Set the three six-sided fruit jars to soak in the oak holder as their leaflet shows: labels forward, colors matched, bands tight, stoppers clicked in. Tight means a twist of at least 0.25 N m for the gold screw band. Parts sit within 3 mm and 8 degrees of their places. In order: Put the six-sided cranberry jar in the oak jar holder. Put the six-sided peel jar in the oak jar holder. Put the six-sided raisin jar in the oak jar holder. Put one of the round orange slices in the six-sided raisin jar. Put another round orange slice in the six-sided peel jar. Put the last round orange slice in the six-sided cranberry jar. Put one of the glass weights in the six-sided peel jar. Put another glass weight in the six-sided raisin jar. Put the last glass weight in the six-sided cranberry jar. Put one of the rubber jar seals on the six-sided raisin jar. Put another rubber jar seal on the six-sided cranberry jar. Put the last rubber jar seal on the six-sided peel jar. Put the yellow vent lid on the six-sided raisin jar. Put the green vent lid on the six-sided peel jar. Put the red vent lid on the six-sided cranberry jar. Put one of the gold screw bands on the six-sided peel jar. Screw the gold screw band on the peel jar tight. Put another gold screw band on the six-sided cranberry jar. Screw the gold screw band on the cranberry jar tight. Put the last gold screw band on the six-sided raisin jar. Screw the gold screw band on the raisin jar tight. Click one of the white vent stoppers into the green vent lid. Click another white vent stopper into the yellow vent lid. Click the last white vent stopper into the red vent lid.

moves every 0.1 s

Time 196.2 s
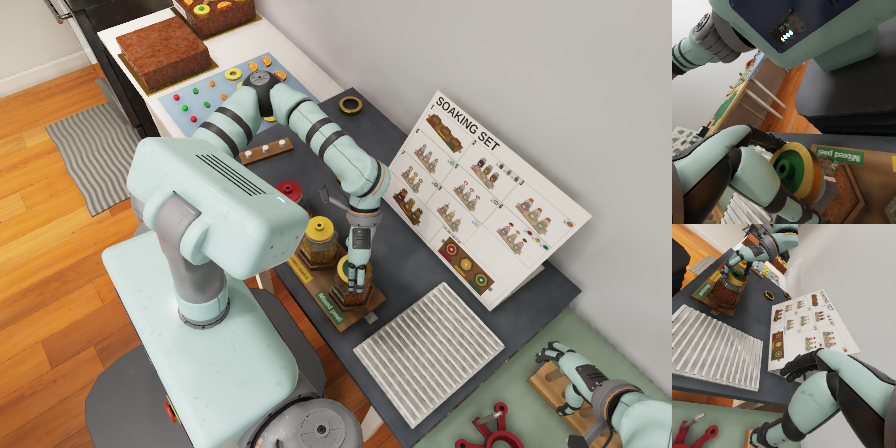C558 R590672287500600500491500600067t513500604i520579606m506579606e547630209 L514694348499600501488499599077t513505605i521415606m506416605e466645422

L498499501500448499500
L498499500500450499500i500500497
L497498499500451499500i500501500
L496498498499451499500i500501502
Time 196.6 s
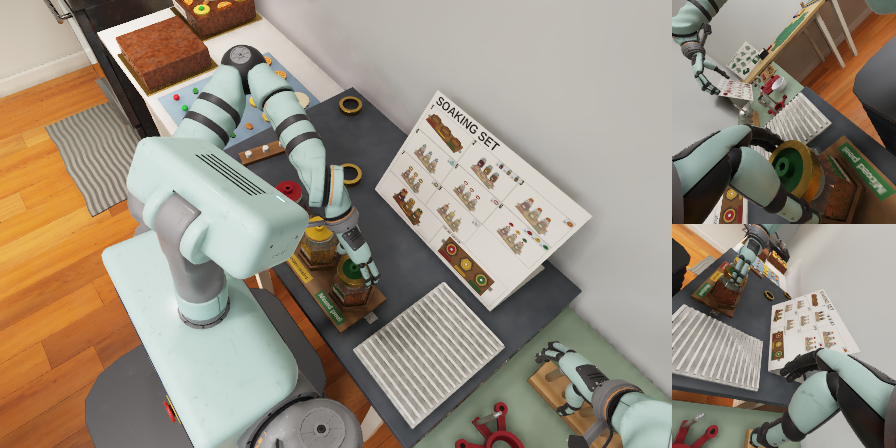C558 R591672287500600500491500600067t513500604i520579606m506579606e547630209 L513694348499600502423498564077t513505605i520415604m506416605e458632423

L497498498499450499500
L499497498499448499500
L500497498500447499500
L499498498501446499500i500501500
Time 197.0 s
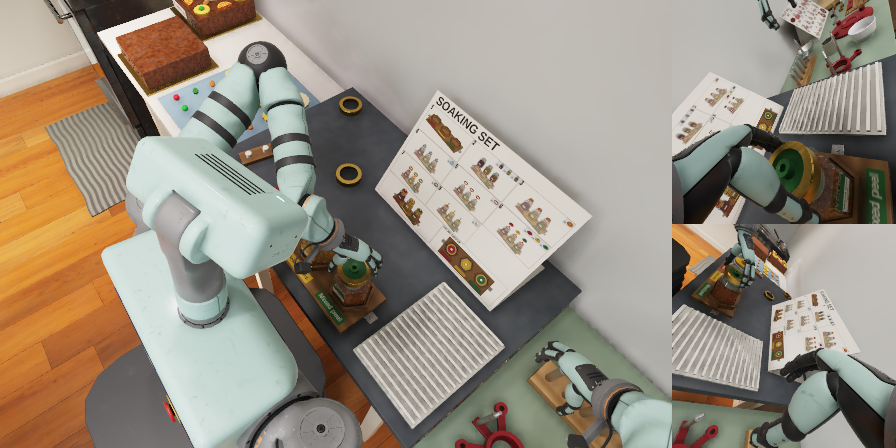C558 R590672288500600500491500600067t513500604i520579606m506579606e547630209 L513694347499600499400498491077t513505605i520415605m506416605e469624415

L499498498501446499500
L499498498502446499500
L499498499502454499500e520461437
L499498500501475499500
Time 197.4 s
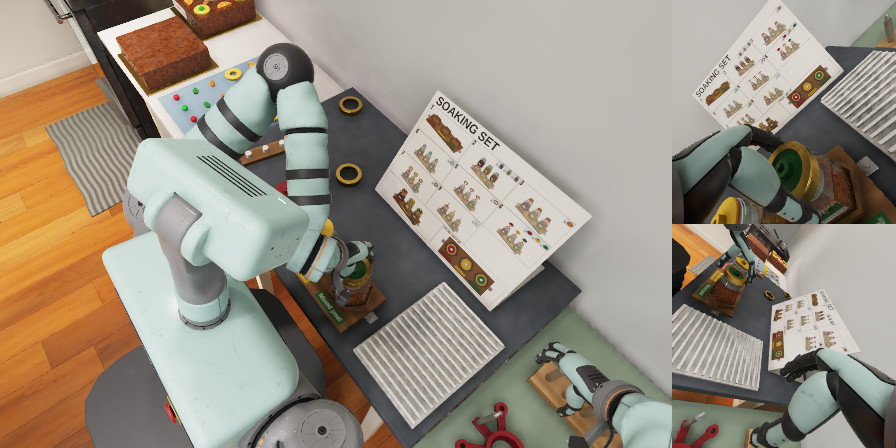C558 R591673287500600500491500600067t513500604i520579606m506579606e547630209 L514694346500600500430500428077t513505605i520416605m506416605e482607389

hold
L498498502501499500500
Lt500496500i500505500m500504500
Lt500495500m500505500
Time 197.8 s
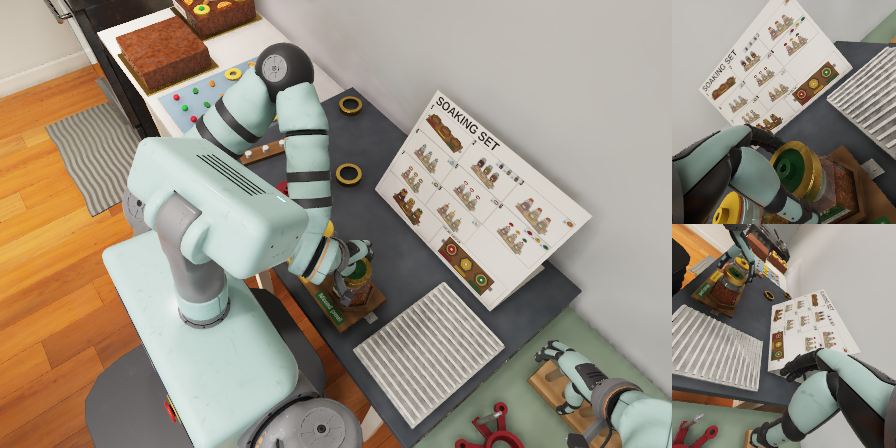C558 R590672288500600500491500600067t513500604i520579606m506579606e548630210 L513693347500600500432500426073t513503605i520418605m505417605e482605386

L499499499500500500500i500505500m500505500
Lt500496500i500499500m500505500
Lt500496500m500499500
Lt500496500m500499500
Lt500496500
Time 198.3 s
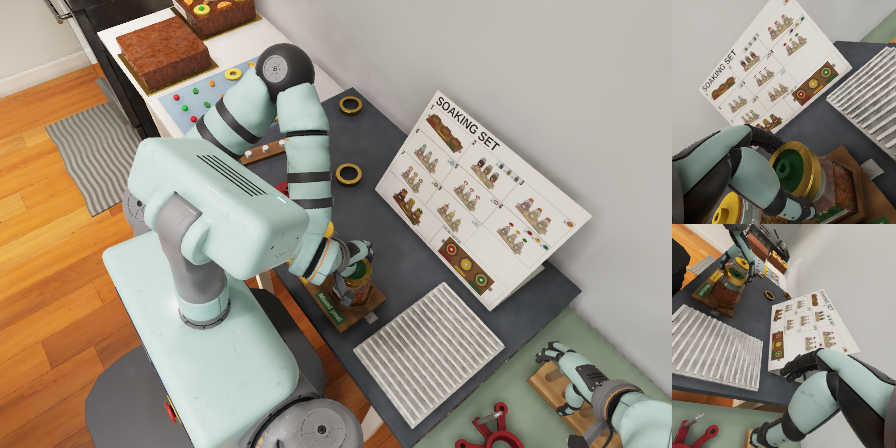C558 R590672287500600500491500600067t513500604i520579606m506579606e547630209 L513694347500600500432500426067t513498605i520418605m505418605e482605386

Lt500498500i500503500m500503500
Lt500490500i499508501m500508500
Lt500481499i499512501m500513499
L498498500500509500500t501477498i499512501m500513499
L498499501500529500500t501475498i499513501m500514499
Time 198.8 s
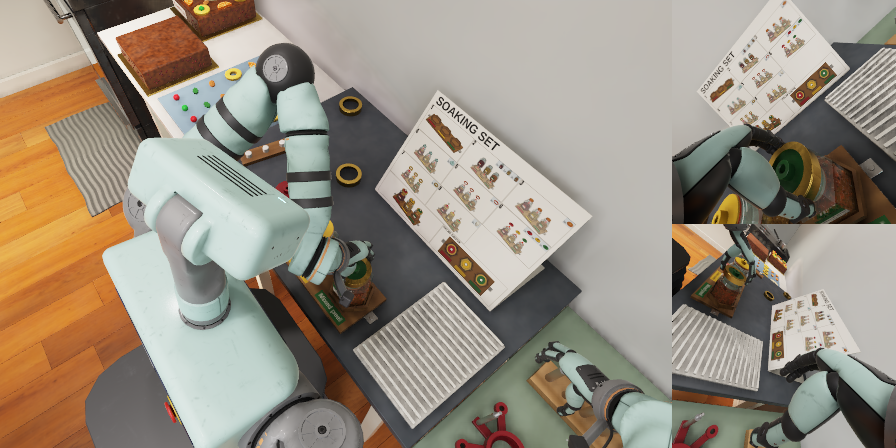C558 R591672287500600500491500600067t513500604i520579606m506579606e547630209 L514694347500600500428500430063t513496605i520420605m505420605e482606388

L498499501500546500500
L497499502499553500500
L497499502499554500500
L498499502500554500500
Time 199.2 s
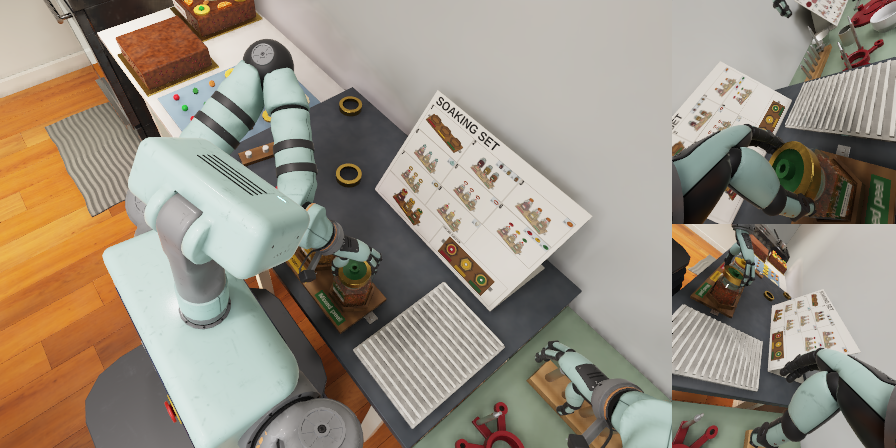C558 R591672288500600500491500600067t513500604i520579606m506579606e547630209 L513694347499600500400499498063t514495605i520420605m505420605e470622413

L498500502500553500500e463523531
L498500502499550500500
L499500502499548501500t499477497e485510511
L500500502499547501500e497525509
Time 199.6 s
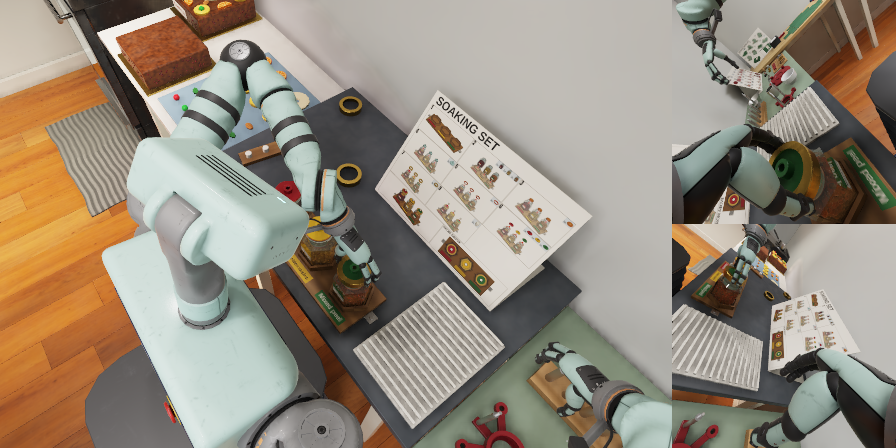C558 R590672287500600500491500600067t513500604i520579606m506579606e547630209 L513694348500600502427499568063t513495605i520420605m505420605e458629423

L500499501499548500500
L500499501499551500500
L500499500499553501500
L500499499500553501500
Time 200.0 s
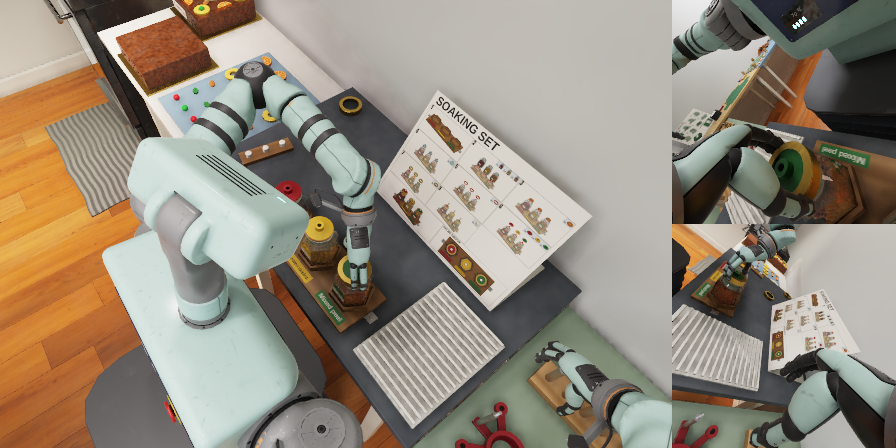C558 R590672287500600500491500600067t513500604i520579606m506579606e547630209 L514694348501600501494500600063t513495605i520420605m505420605e464642423

L500499499500552501500
L499499499500536501500
L499498499500515500500
hold
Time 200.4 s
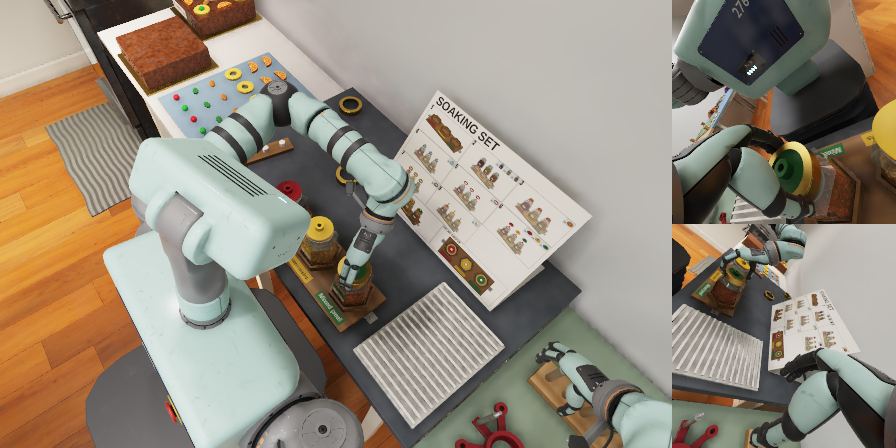C558 R591672287500600500491500600067t513500604i520579606m506579606e547630209 L515694348500600500545500589063t513496605i520421606m505421605e474647417

hold
Lt500479498i499510500m500512499
Lt500491500i500504500m500505500
Lt500501500i500499500m500499500
Lt500501500
Lt500501500i500498500m500498500
Lt500501500i500498500m500498500
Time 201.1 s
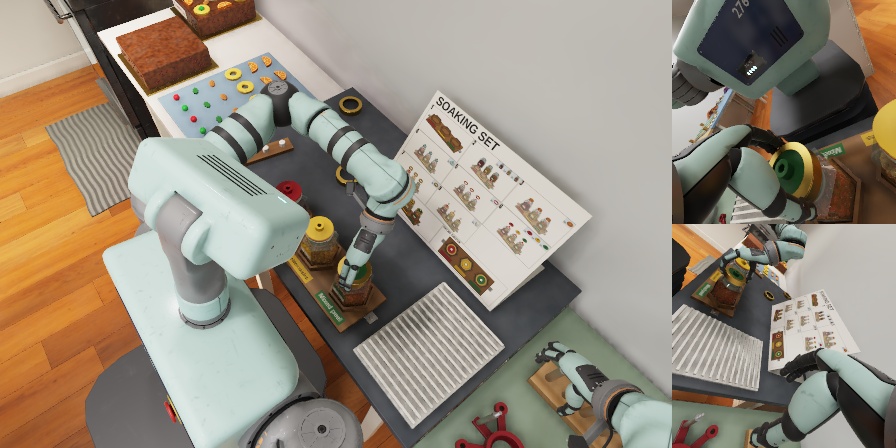C558 R590672287500600500491500600067t513500604i520579606m506579606e547630209 L514694348500600500545500589068t513499604i521419605m505419605e475646417

Lt500504500i500496500m500495500
Lt500509500
Lt500507500i499497500m500498500
Lt500503500i499500500m500501500
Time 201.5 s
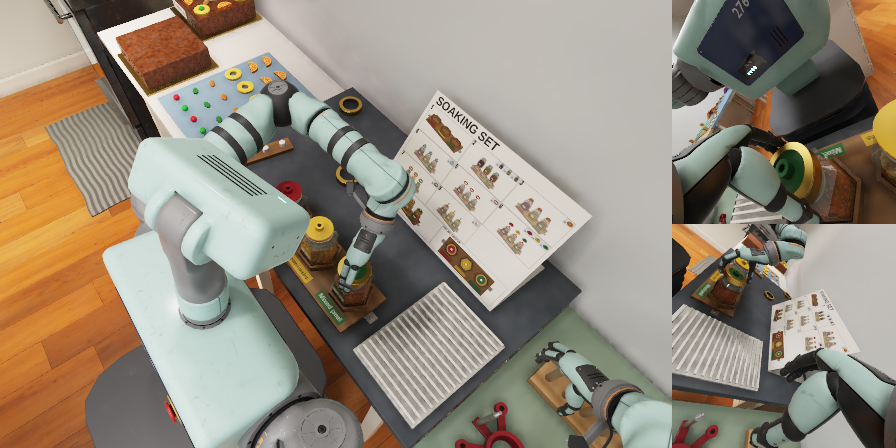C558 R591672287500600500491500600067t513500604i520579606m506579606e547630209 L515694348500600500545500589080t513507604i520414605m505415605e475646417

L498499500500499500500i500501500
L498499500500482500500i500502500
L498499501500460500500e473492517
L497499501500449499500
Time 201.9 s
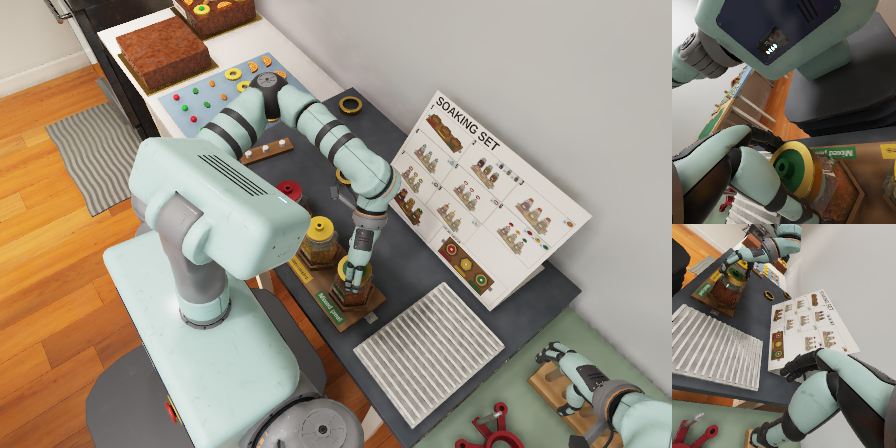C558 R591672287500600500491500600067t513500604i520579606m506579606e547630209 L514694348500600501507499600077t513506605i520416605m505416605e469645420

L496499501500446499500
L497499500500448499500
L498498499500452499500
L498498499499453499500
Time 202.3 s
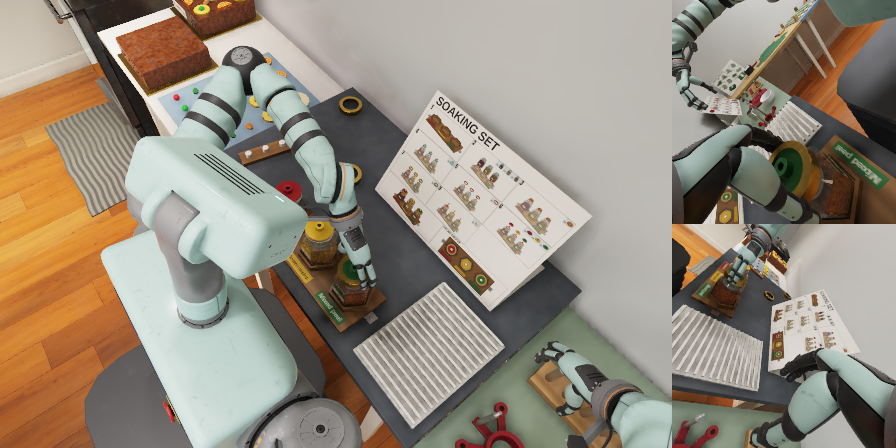C558 R590672287500600500491500600067t513500604i520579606m506579606e547629209 L514694348499600502436498577077t513506605i520416605m505416605e459632423

L497498499499454499500
L497498498499453499500
L498498498500449499500
L500498499500447499500
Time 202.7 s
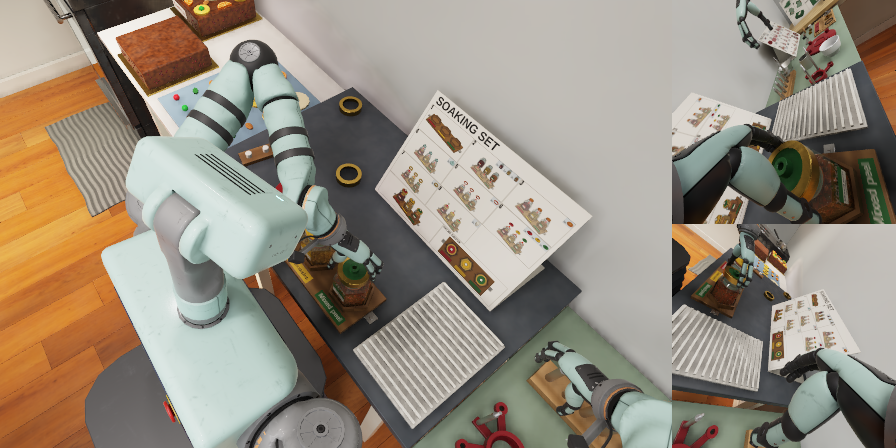C558 R590672287500600500491500600067t513500604i520579606m506579606e547629209 L513694348499600500401499512077t513506605i520416605m505416605e464626418

L500498498500446499500
L499498498501446499500
L499498498502447499500
L499498499502453499500e521461435
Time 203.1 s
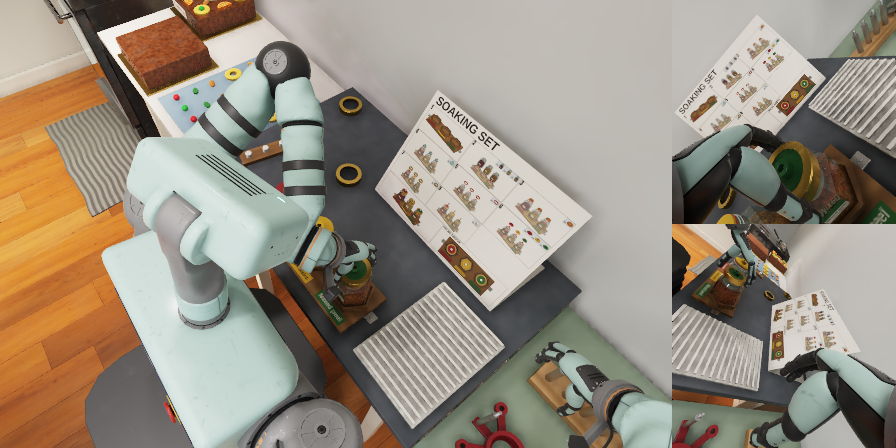C558 R591672287500600500491500600067t513500604i520579606m506579606e547629209 L514694347500600499422499438077t513506605i520416605m505416605e480611396

L499498500502473499500
L498498501501491500500
hold
Lt500496500i500504500m500504500
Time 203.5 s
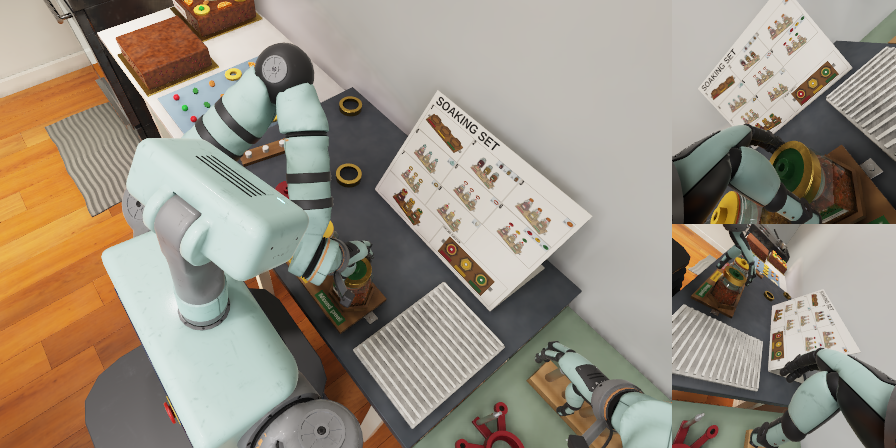C558 R590672288500600500491500600067t513500604i520579606m506579606e548630210 L513694347500600500432500426077t513506605i520416605m505416605e482605386

Lt500495500i500505500m500505500
Li500505500m500505500
Lt499496500i500499500m500501500
Lt499496500
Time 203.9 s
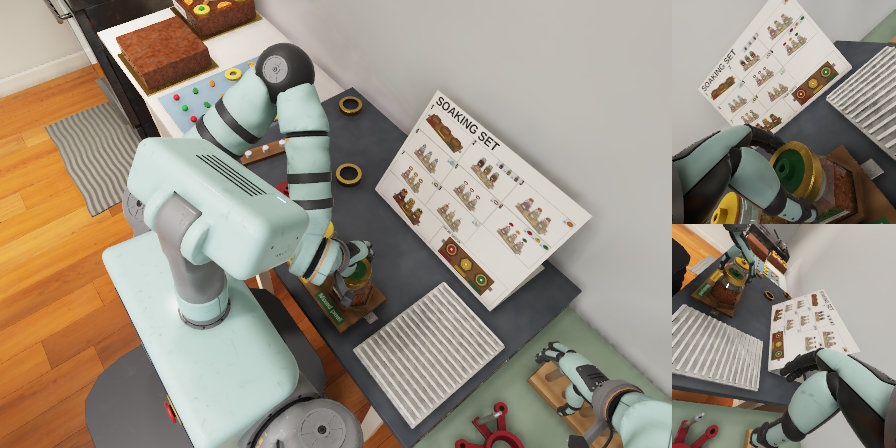C558 R591672287500600500491500600067t513500604i520579606m506579606e547630209 L514694347500600500432500426069t513500605i520418605m505419605e482605386

Lt500496500m500499500
Lt500496500
Lt500497500
Lt500499500i500502500m500502500
Lt500490500i500507501m500507500
Lt501481499i499512502m500512500
Lt501476498i499513502m500513500
L498498500500507500500i499512501
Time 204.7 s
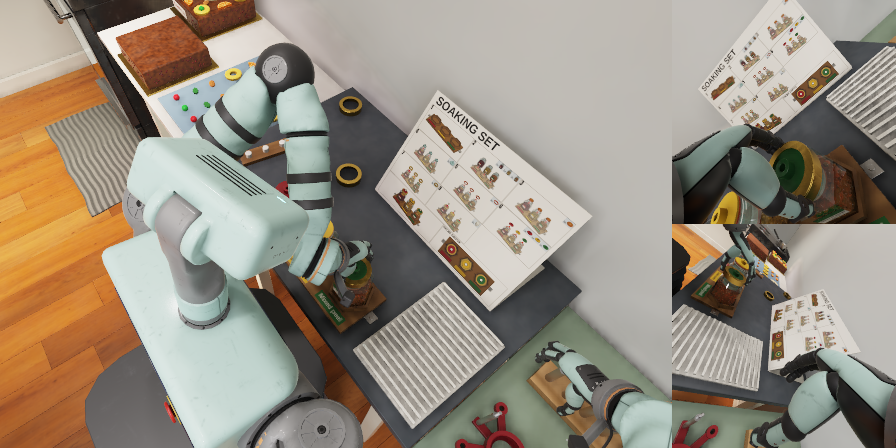C558 R591672287500600500491500600067t513500604i520579606m506579606e547630209 L514694347500600500431500427063t513495605i520419606m505420605e482605386

L498499500500527500500t501476497i499513500m500513499
L498499501500545500500
L498499502499552500500
L498499502499554500500
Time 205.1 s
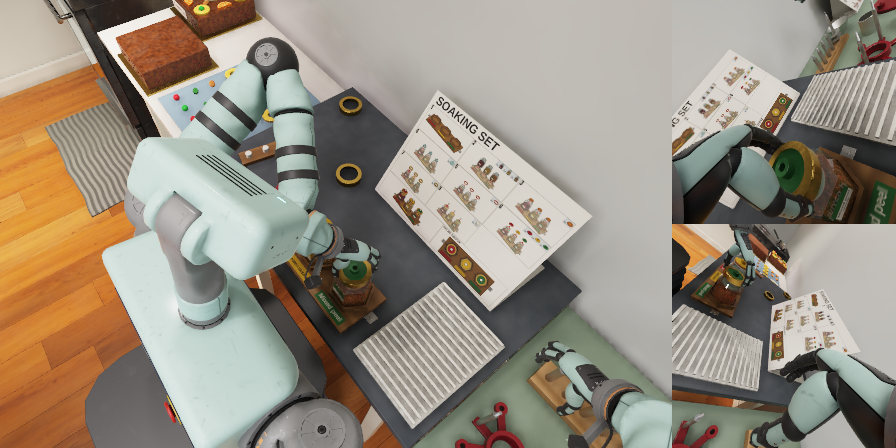C558 R591672288500600500491500600067t513500604i520579606m506579606e547630209 L513694347499600500401499485063t512495605i520420605m505420605e474616406

L498499501500554500500
L498500501500553500500
L498500501499549501500
L498499501499546501500
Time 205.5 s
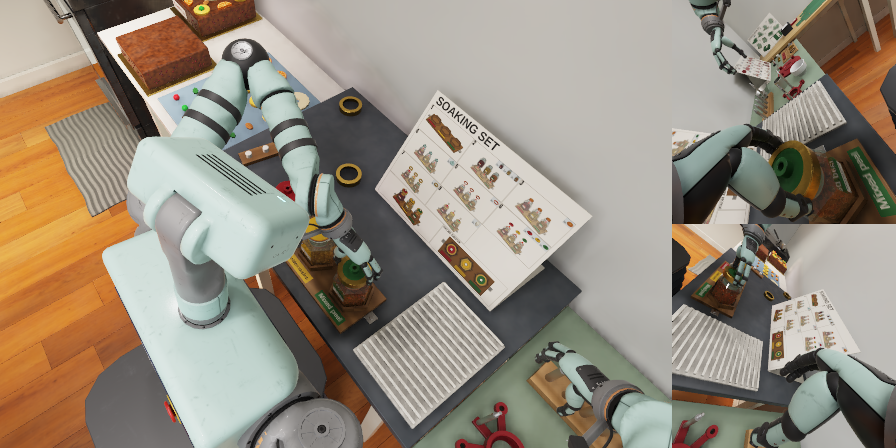C558 R591672287500600500491500600067t513500604i520579606m506579606e547629209 L513694348499600502419499559063t512494605i520419605m505419605e460627421

L500499501499546500500e495518508
L500499501499546500500
L499499500499548501500
L500499499499551501500
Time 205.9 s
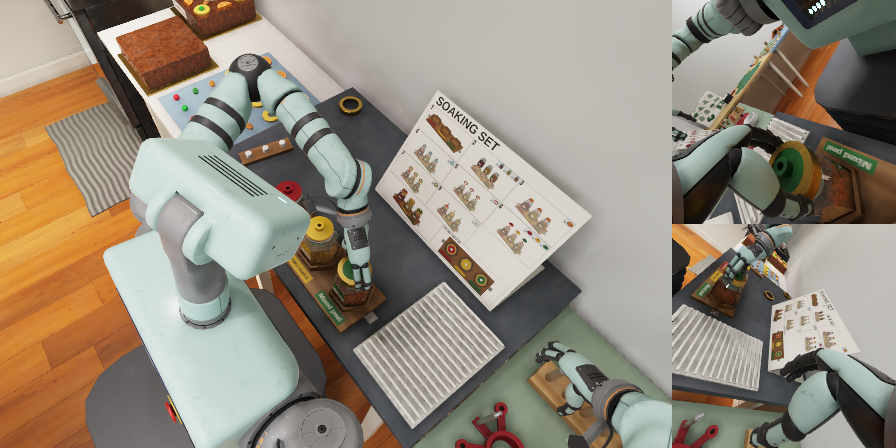C558 R591672287500600500491500600067t513500604i520579606m506579606e547630209 L514694348501600501478499598063t512495605i520419605m505419605e461637424

L499499499499551501500
L499499499500548501500
L499498499500539500500
L499498499500527500500
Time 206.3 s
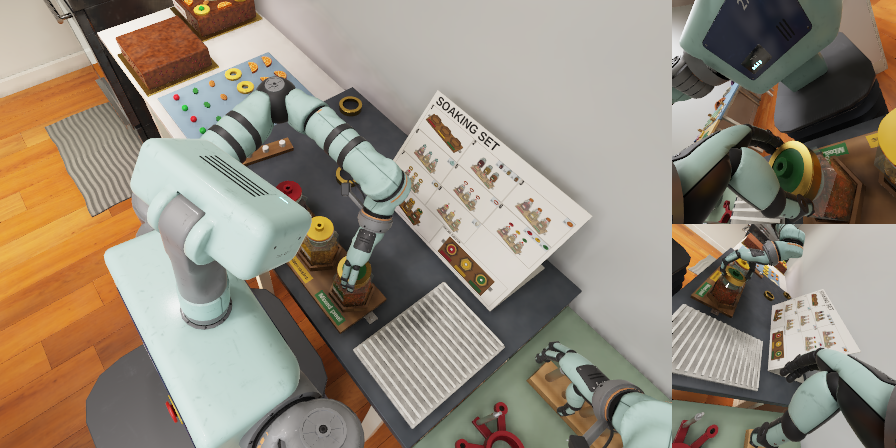C558 R591673287500600500491500600067t513500604i520579606m506579606e547630209 L515694348500600499541500591063t513495605i520419605m504420605e473645418

L498499499501515500500
L497499500501506500500
hold
hold
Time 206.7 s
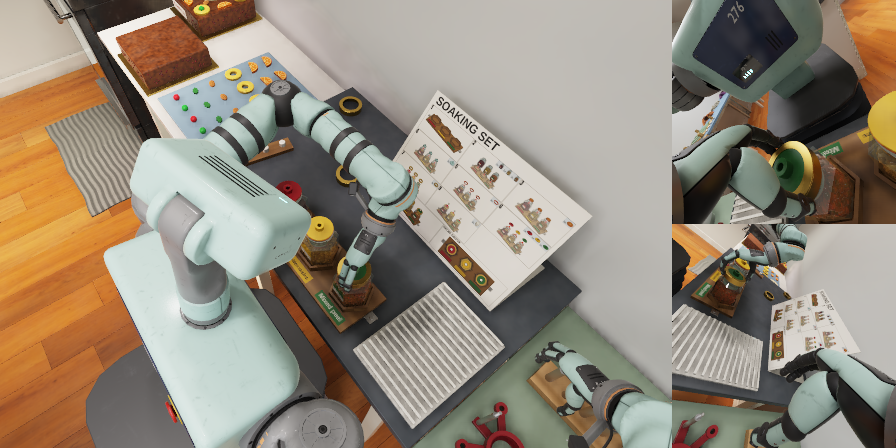C558 R591672287500600500491500600067t513500604i520579606m506579606e547630209 L515694348500600500549500587063t514495605i519420605m504420605e476646416

L498499500500506500500t498476497
L498499500500511500500
L498499500500512500500
L498499500501510500500t496476497m502512499
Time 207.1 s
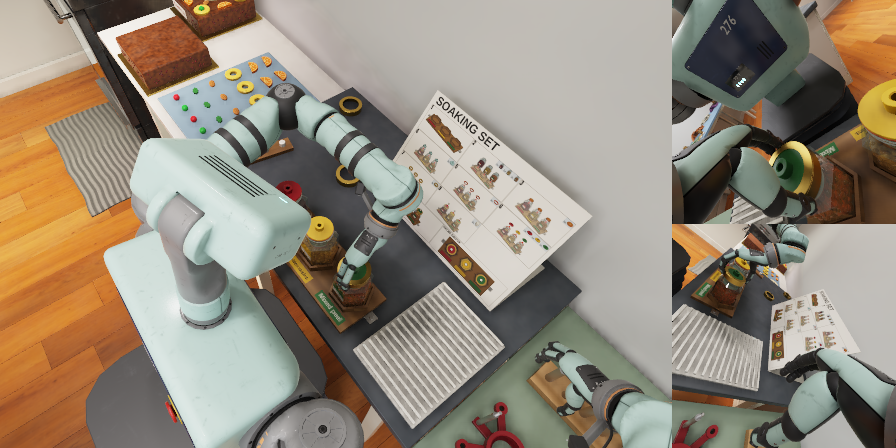C558 R591672287500600500491500600067t513500604i520579606m506579606e547630209 L515694348500600500561500579062t516496605i519420605m504421605e478646414

L498499500501506500500
hold
Lt494476497i501512501
hold
L498499500500502500500t493476497
L499499500500505500500
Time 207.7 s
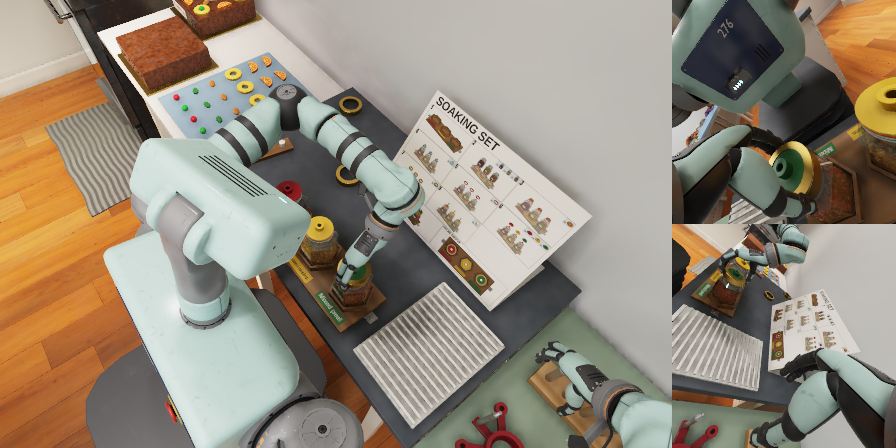C558 R591672287500600500491500600067t513500604i520579606m506579606e547630209 L515694348500600500563500578062t516496605i520420605m504421605e479646413

L499499500500509500500t492476497m503511499
L498499500500510499500
L498498500500508500500
L499498499500505500500t490476497i500511501
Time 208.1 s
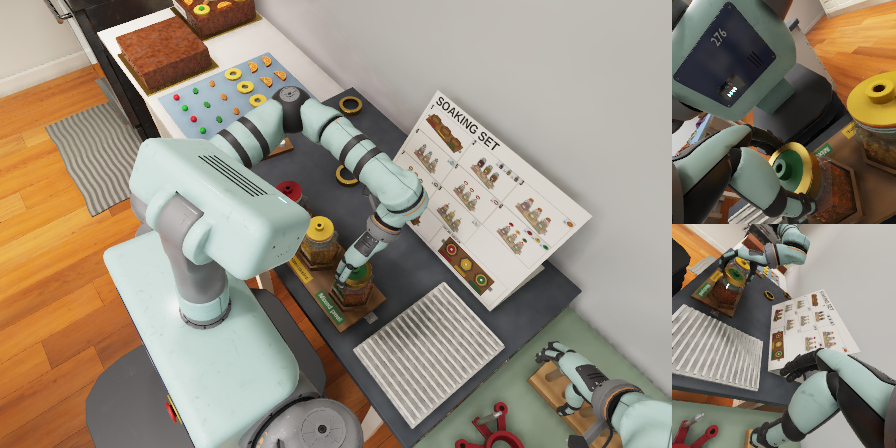C558 R590672287500600500491500600067t513500604i520579606m506579606e547630209 L515694348500600500571500571062t516496605i520421605m504421605e481646411

L499499499
hold
hold
Lt494488500i500505501m501506500
Lt500499500i500499500m499500500
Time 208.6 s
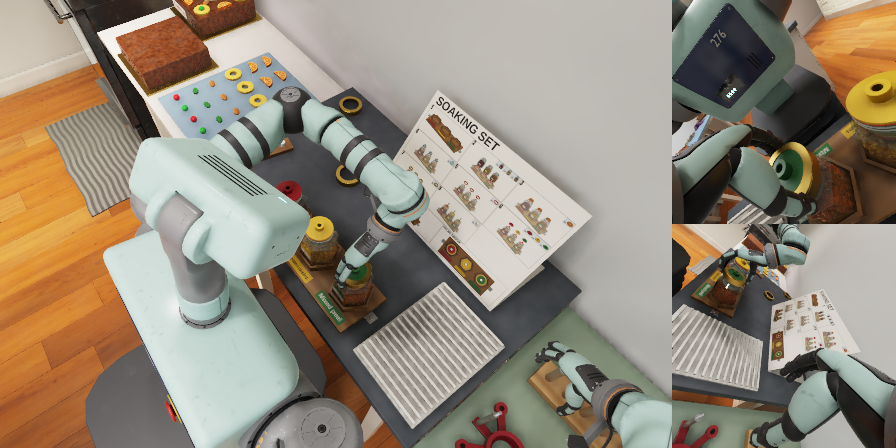C558 R590672287500600500491500600067t513500604i520579606m506579606e547630209 L515694348500600500571500570063t516496605i520420605m504421605e481646411

Lt500501500m500499500
Lt499501500i500498500m500498500
Lt499502500i500498500m501498500
Lt499502500i500497500m500497500
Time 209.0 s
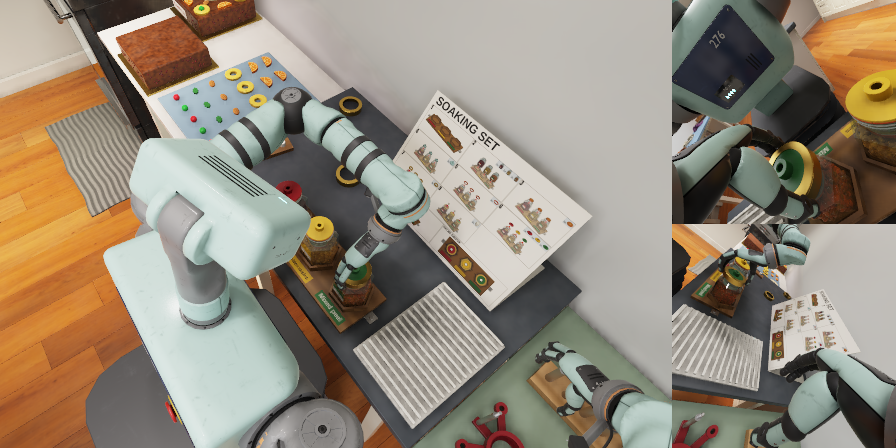C558 R591672287500600500491500600067t513500604i520579606m506579606e547630209 L515695348500600500572500569068t517499605i520418605m504418605e481646411

Lt498509499i500495500m501494500
Lt497507500i500497500m501496500
Li500501500m501499500
Lt498501500m500502500
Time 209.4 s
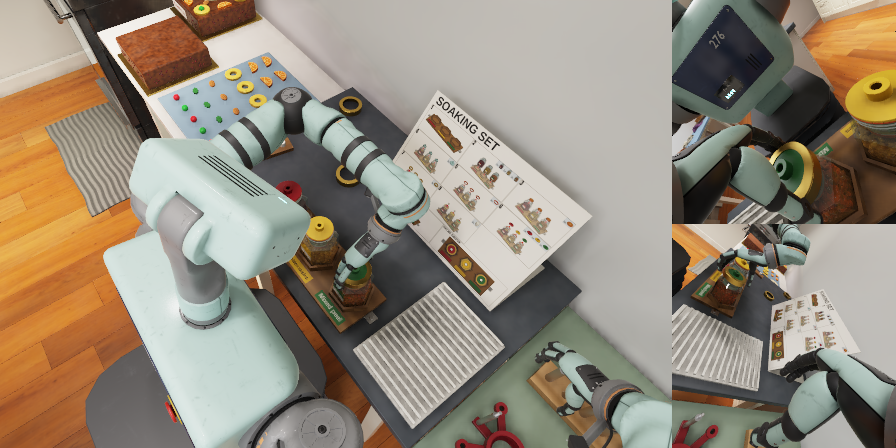C558 R590672287500600500491500600067t513500604i520579606m506579606e547630209 L515695348500600500573500569079t514507604i520416605m505414605e481646411

L498498501500488500500i500501500e492497506
L498498501500467500500t499499500m500501500
L497499501500453500500
L496499502500448499500
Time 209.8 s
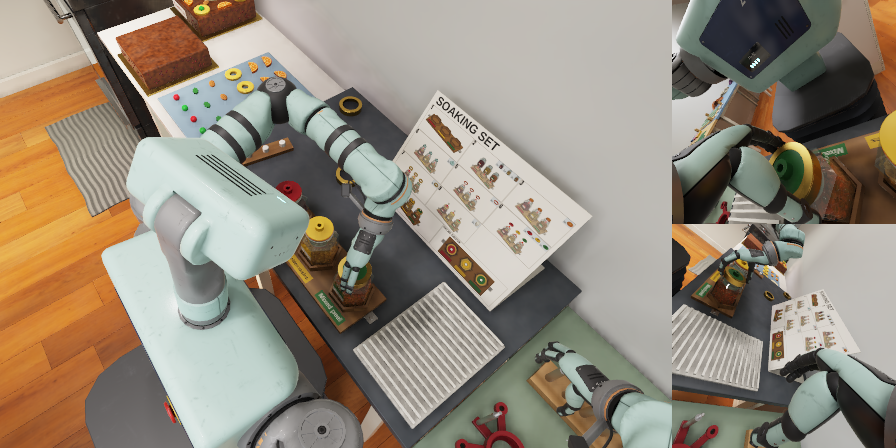C558 R590672287500600500491500600067t513500604i520579606m506579606e547629209 L514695348500600501528499596077t513506605i520416605m505416605e473645417

L497495501499459499500
L498489500498480499500e486490507
L499482502499494500500e493486502
L500474505500497500500
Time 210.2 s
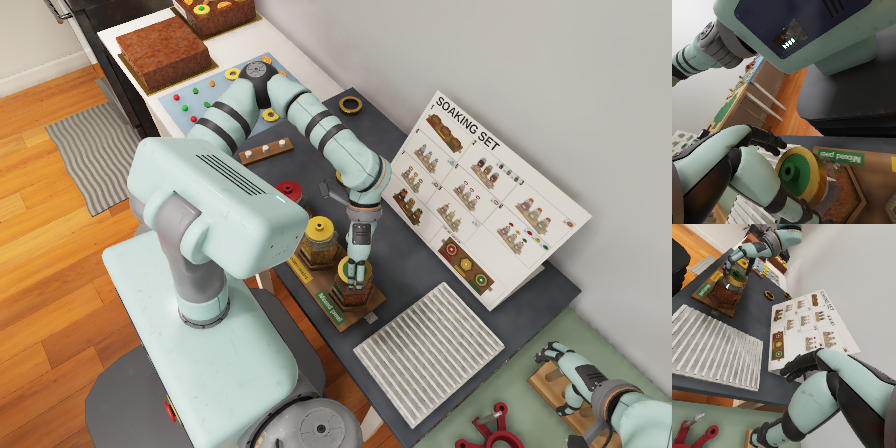C558 R591672287500600500491500600067t513500604i520579606m506579606e547630209 L514689349500600500500500600077t513505605i520416605m505416605e465640422

L500474515500493500500
L498484528500487500500
L498494536500483500500
L499499539500482500500
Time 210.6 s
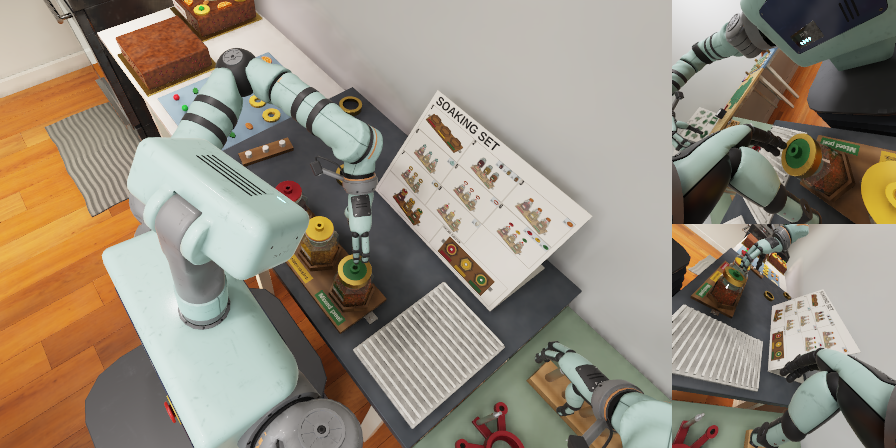C558 R590672287500600500491500600067t513500604i520579606m506579606e547630209 L514683361500600500479500598077t513505605i520416605m505416605e455635426

L499503539500482500500
L500505538500482500500
L500506538500482500500
L499507539501482500500
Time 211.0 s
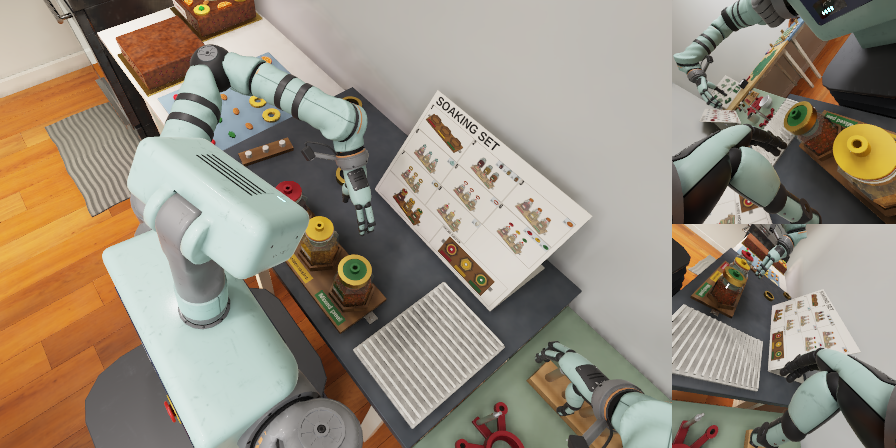C558 R591672287500600500491500600067t513500604i520579606m506579606e547630209 L515686378500600500453500588077t513505605i520416605m505416605e441636430

L499507539501481500500e476499503
L499507538500481500500e480497501
L499506538500482500500e481500501
L499506538501482500500
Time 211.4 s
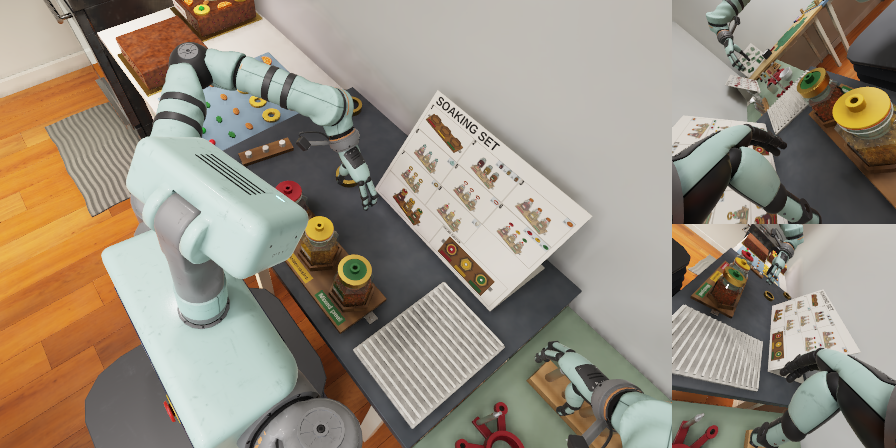C558 R590672287500600500491500600067t513500604i520579606m506579606e547630209 L515690396500600499430500571077t513505605i520416605m505416605e431636430

L500507539501481500500
L500507538501481500500
L500507538501482500500
L500506538500482499500
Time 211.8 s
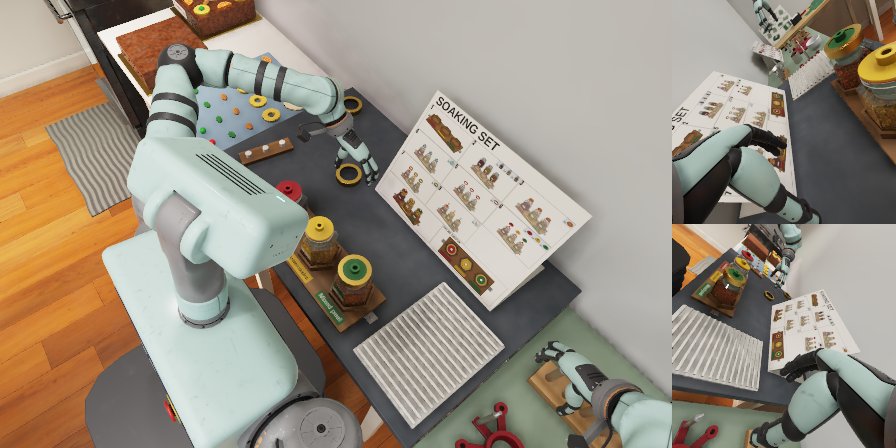C558 R590672287500600500491500600067t513500604i520579606m506579606e547630209 L515693413500600500413500549077t513505605i520416605m505416605e425637431

L499506538500481499500
L499507538501481500500
L500507538501482500500
L500506538501482500500
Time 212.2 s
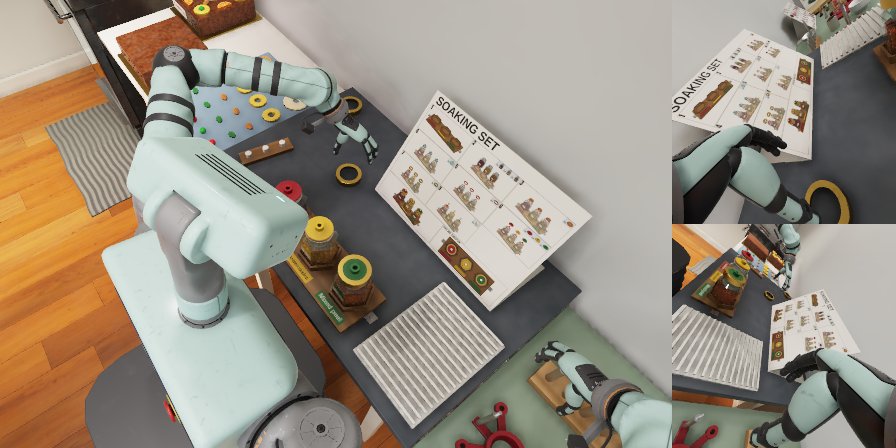C558 R590672287500600500491500600067t513500604i520579606m506579606e547630209 L516697430500600499402500522077t513505605i520416605m505416605e422638431

L500506538501481500500e502500501
L500507538501481499500e505500501
L500506537501482499500e506501501
L500506537501482500500e509503501
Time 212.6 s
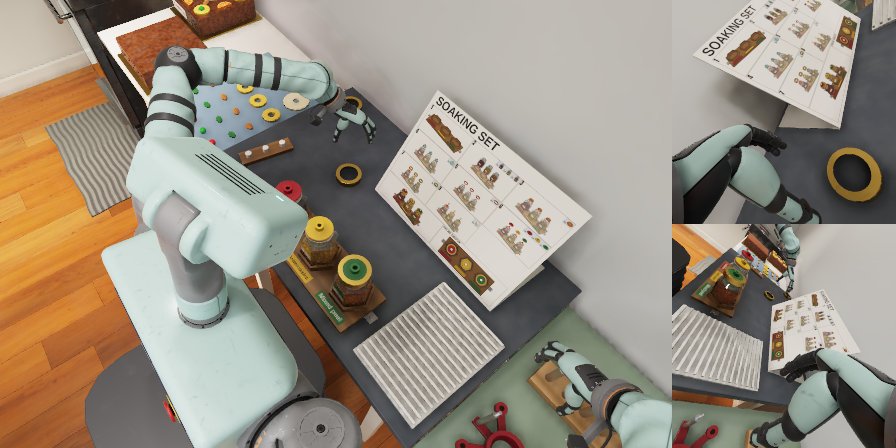C558 R590672287500600500491500600067t513500604i520579606m506579606e547630209 L516701447500600500400500494077t513505605i520416605m505416605e423638431

L500506538501481500500e509503501
L500507538501481500500e512503501
L501507538501481500500
L501506538501481500500
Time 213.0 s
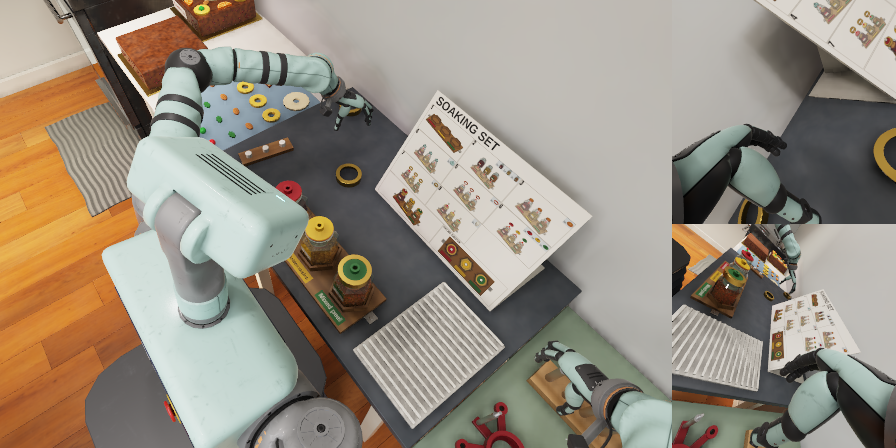C558 R590672288500600500491500600067t513500604i520579606m506579606e547630209 L516704465500600499406500465077t513505605i520416605m505416605e428640431

L500506537501482500500
L500506537501482500500
L501506538501481499500
L501506538501481499500
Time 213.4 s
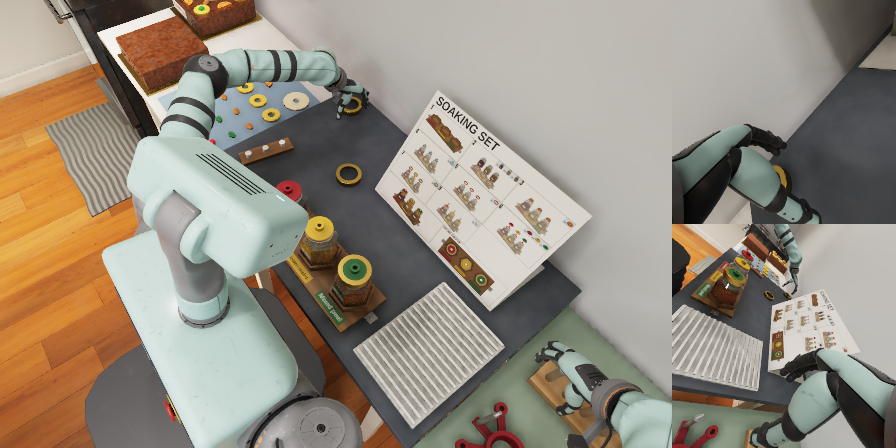C558 R590672288500600500491500600067t513500604i520579606m506579606e547630209 L516708482500600499420500440077t513505605i520416605m505416605e435643431

L501507537501482500500
L501507536501482500500
L501506532501484500500
L501506526501487500500
